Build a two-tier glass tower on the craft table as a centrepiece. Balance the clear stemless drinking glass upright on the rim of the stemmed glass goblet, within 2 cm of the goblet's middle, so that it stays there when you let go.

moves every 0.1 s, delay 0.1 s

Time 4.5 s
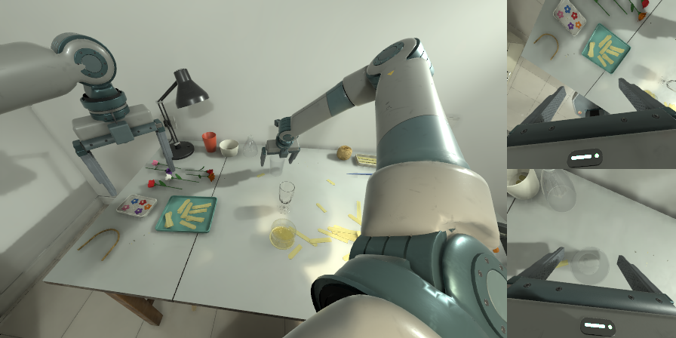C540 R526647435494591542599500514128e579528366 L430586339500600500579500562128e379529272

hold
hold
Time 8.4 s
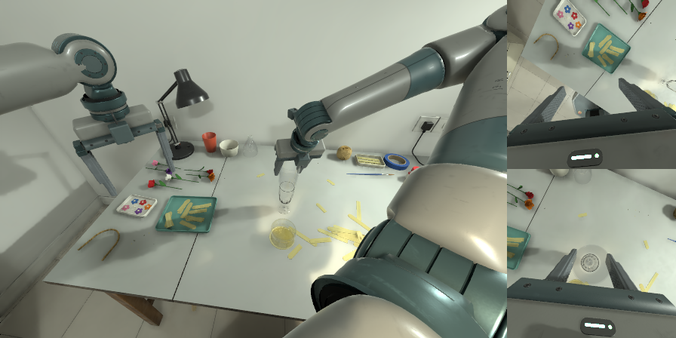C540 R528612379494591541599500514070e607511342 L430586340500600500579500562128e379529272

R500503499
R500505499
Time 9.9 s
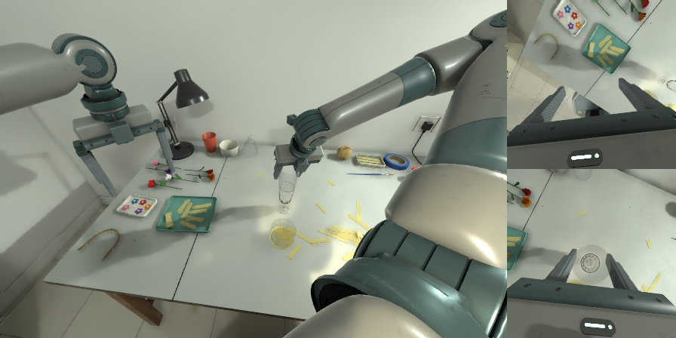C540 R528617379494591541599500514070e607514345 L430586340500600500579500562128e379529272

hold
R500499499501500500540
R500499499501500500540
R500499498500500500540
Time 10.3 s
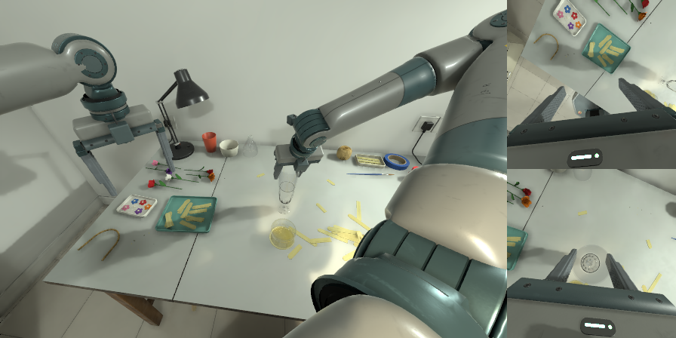C540 R528617379494591542599500514079e607514345 L430586340500600500579500562128e379529272

R500499498500500500519
hold
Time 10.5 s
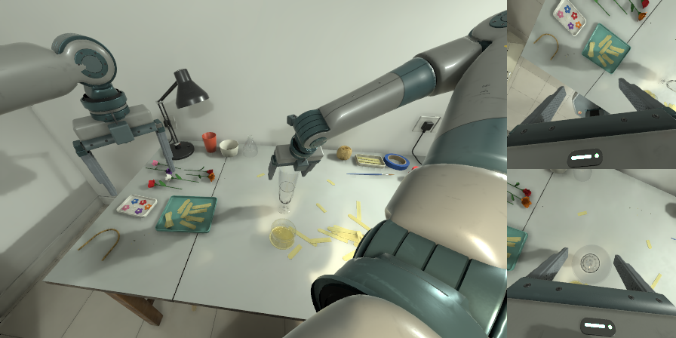C540 R528617379494591542599500514116e607514345 L430586340500600500579500562128e379529272

hold
R500498499
R500493499
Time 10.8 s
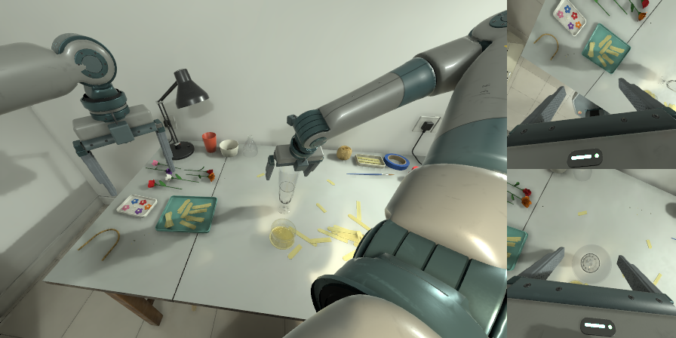C540 R528617379494591542599500514128e607514345 L430586340500600500579500562128e379529272

R500485499
R500472498
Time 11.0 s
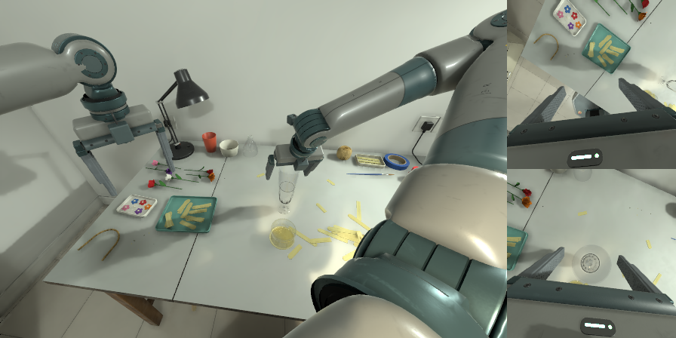C540 R528616379494591542599500514128e607514345 L430586340500600500579500562128e379529272

R500459498
R500446498
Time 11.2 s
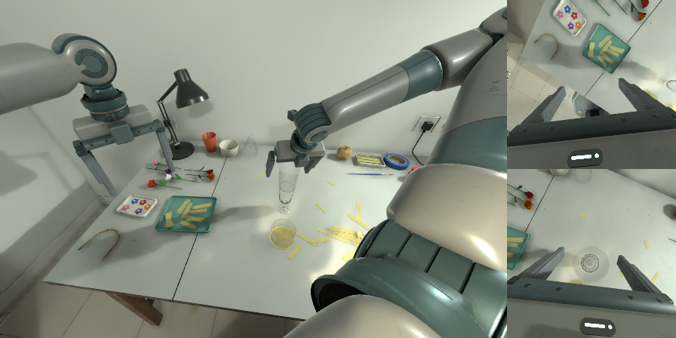C540 R528612379494591542599500514128e607512343 L430586340500600500579500562128e379529272

R500438498
R500437498
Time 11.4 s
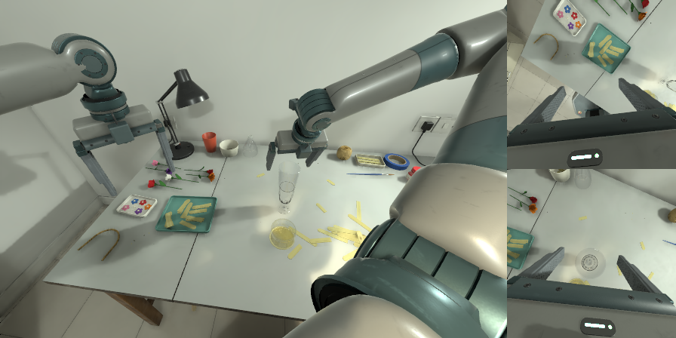C540 R528603379494591542599500514128e608507339 L430586340500600500579500562128e379529272

R500441498
R500453499
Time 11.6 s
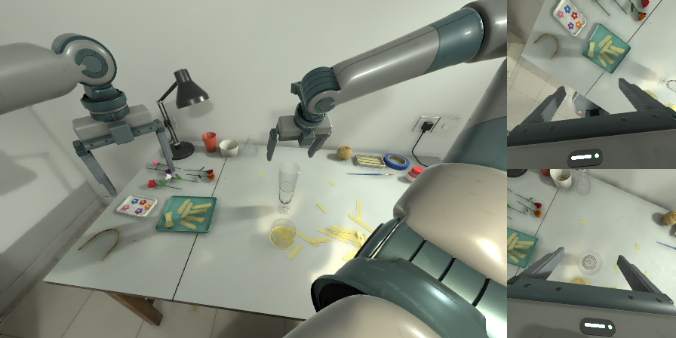C541 R531592375494591542599500514128e611501329 L432586336500600500579500562128e381529268

R500465499
R500479499
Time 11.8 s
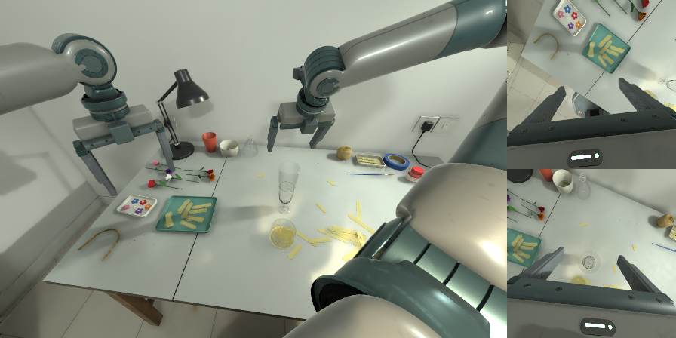C541 R531585375494591542599500514128e612497324 L432586336500600500579500562128e381529269

hold
hold
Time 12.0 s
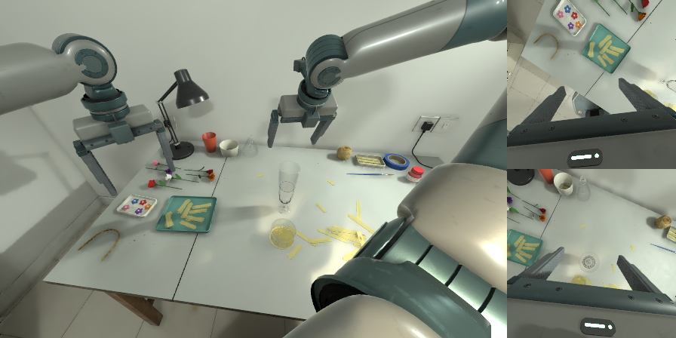C541 R531582375494591542599500514128e612495322 L432586336500600500579500562128e381529269

hold
hold
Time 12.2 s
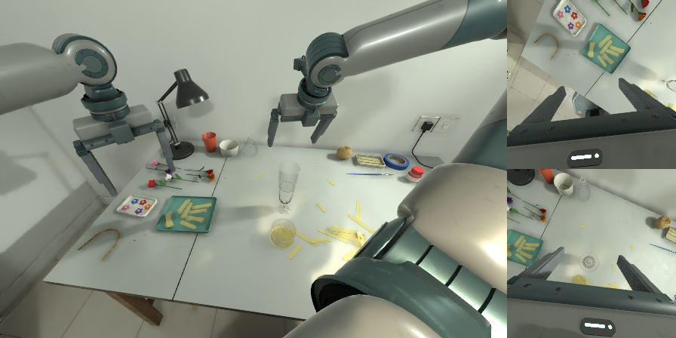C541 R531581375494591542599500514128e612494322 L432586336500600500579500562128e381529269

hold
hold
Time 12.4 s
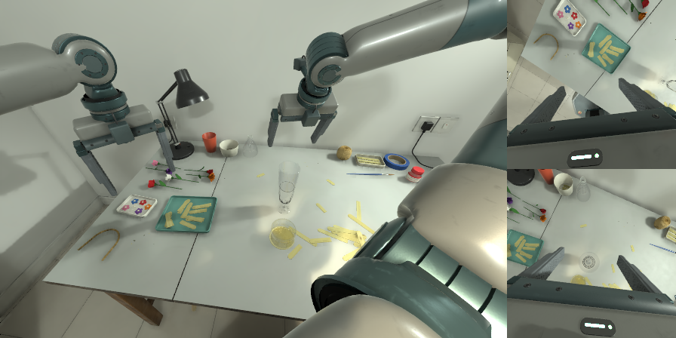C541 R531581375494591542599500514128e612494322 L432586336500600500579500562128e381529269

hold
hold
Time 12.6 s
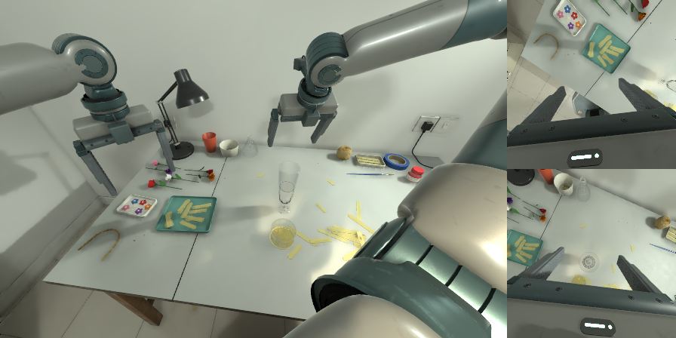C541 R531581375494591542599500514128e612494322 L432586336500600500579500562128e381529269

hold
hold
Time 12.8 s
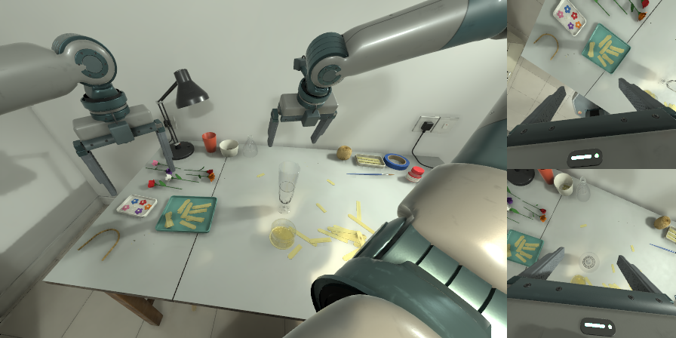C541 R531581375494591542599500514128e612494322 L432586336500600500579500562128e381529269

done
